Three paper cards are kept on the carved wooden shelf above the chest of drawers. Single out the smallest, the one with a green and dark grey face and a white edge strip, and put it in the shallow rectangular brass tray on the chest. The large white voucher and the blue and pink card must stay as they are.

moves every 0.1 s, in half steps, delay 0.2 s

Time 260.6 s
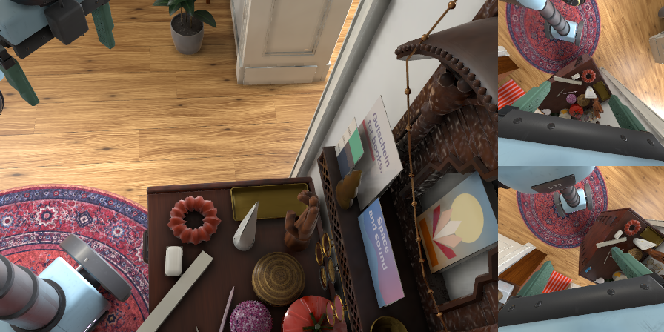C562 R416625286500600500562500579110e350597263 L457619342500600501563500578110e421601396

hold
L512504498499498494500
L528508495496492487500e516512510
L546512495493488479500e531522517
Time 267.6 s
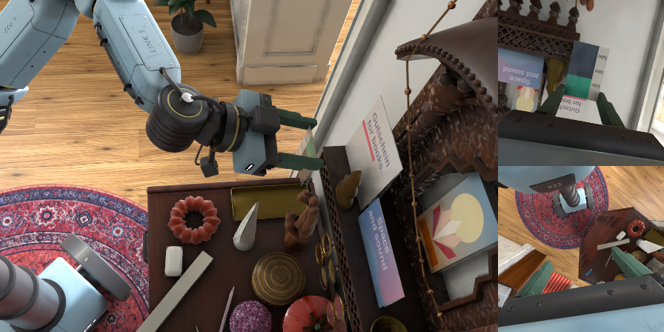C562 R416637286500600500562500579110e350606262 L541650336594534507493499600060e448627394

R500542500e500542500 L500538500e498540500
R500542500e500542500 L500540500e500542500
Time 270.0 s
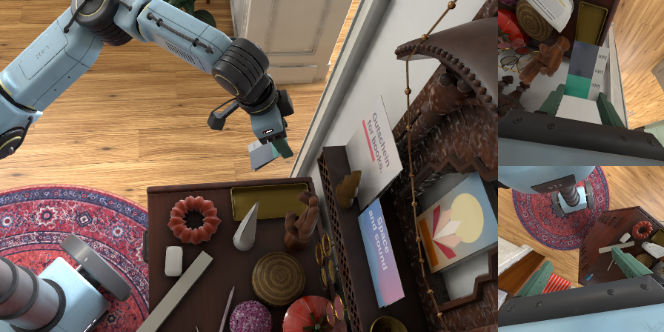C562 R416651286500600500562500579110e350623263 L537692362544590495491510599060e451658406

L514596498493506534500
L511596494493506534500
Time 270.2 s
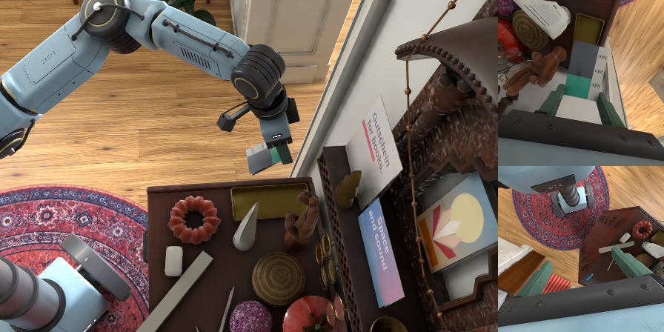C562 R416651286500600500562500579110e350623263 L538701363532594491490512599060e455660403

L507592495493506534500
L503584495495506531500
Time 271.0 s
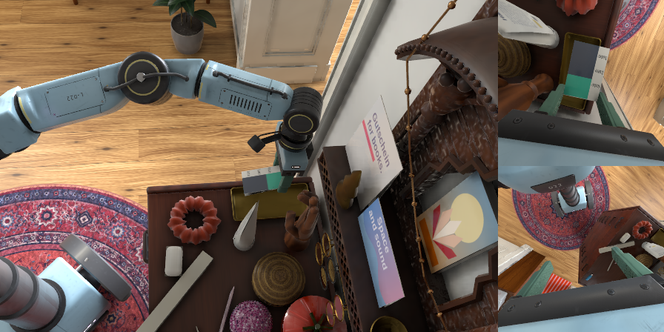C562 R416651286500600500562500579110e350623263 L540732361493598483492516598060e470676384

hold
L500526486
L499550472
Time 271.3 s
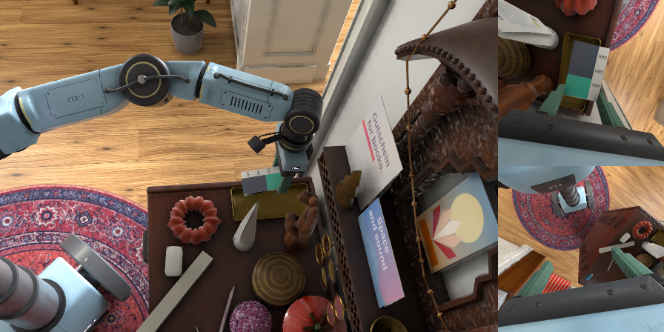C562 R416651286500600500562500579110e350623263 L540732361492598483492516598060e470677383

L499556470502498500500
L498548478
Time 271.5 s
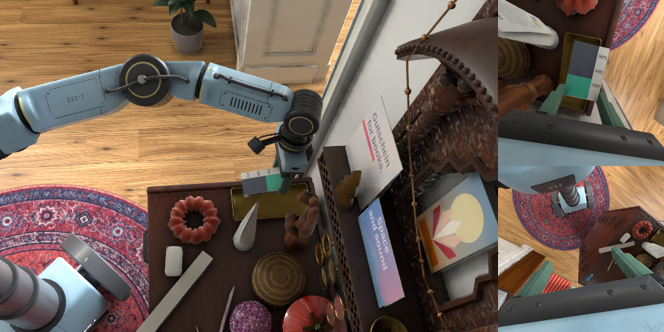C562 R416651286500600500562500579110e350623263 L539734360492598483492516598060e470678383

L498536488500500498500
L499524494
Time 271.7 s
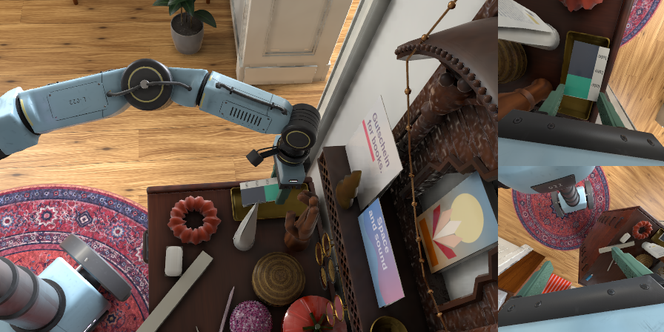C562 R416651286500600500562500579110e350623263 L539740357492598484492515598060e471679382

L501516496
L502510498
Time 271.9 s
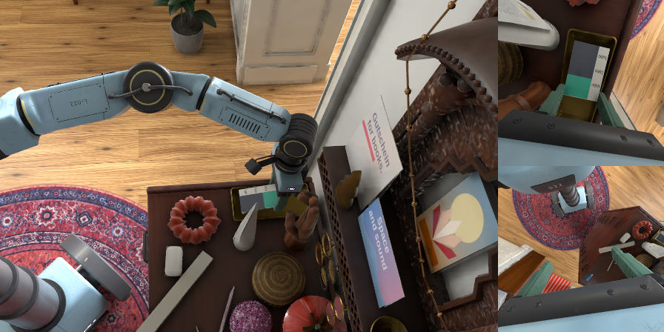C562 R416651286500600500562500579110e350623263 L539745355493598484492515598060e471681382

hold
hold
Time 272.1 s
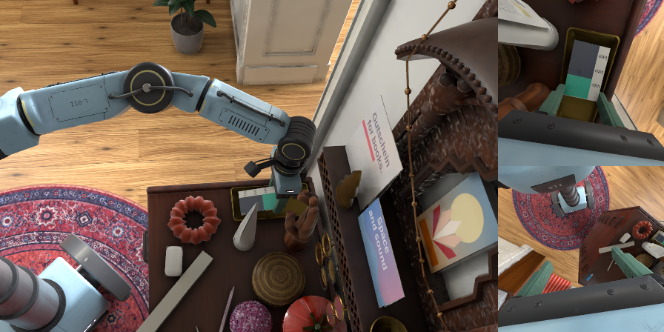C562 R416651286500600500562500579110e350623263 L539746355493598484492515598060e471681382

L502500500500500500500
hold
hold
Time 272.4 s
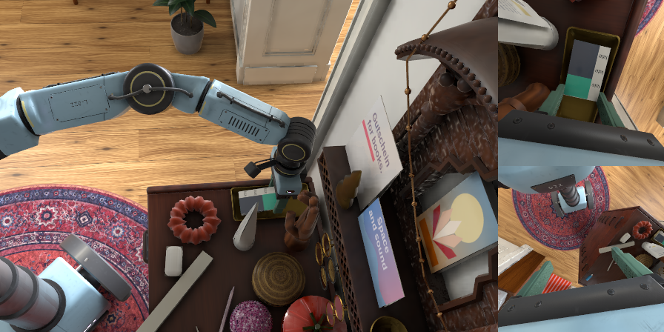C562 R416651286500600500562500579110e350623263 L539746355493599484492515598060e471681382

L500502500
L500502500500500500508
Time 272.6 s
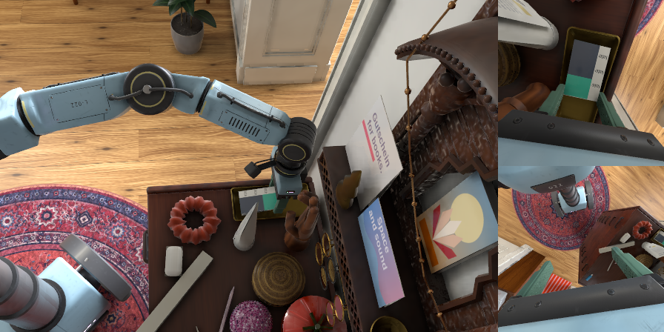C562 R416651286500600500562500579110e350623263 L539746355493599485491515599060e471681382

hold
hold
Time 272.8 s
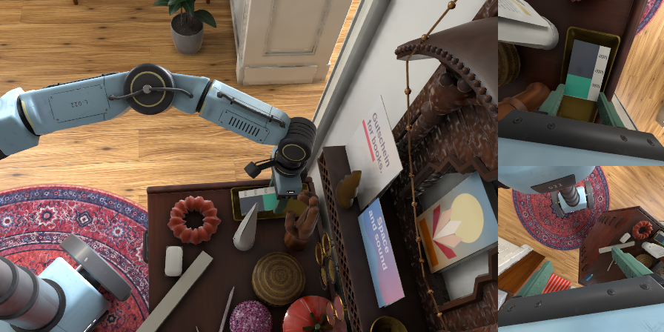C562 R416651286500600500562500579110e350623263 L539746355493599484492515599061e471681382

L498490502498500500500
L497472505
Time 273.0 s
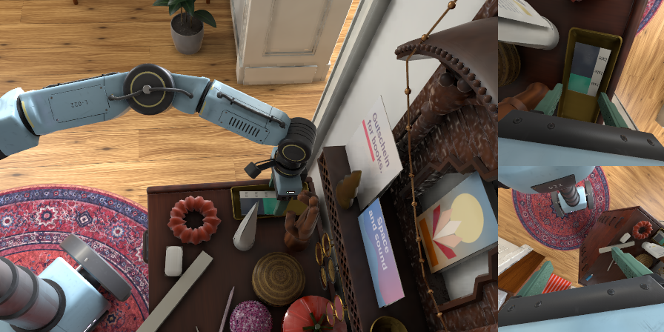C562 R416651286500600500562500579110e350623263 L539746355493599485491515599067e471681382

L494440511
L486414516
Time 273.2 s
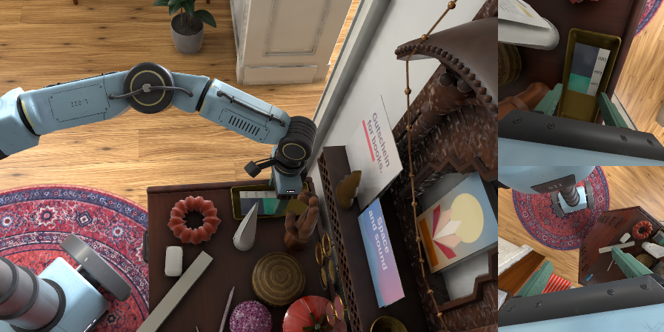C562 R416651286500600500562500579110e350623263 L539745355493598484491515598068e471681382

L479402520
L471402523
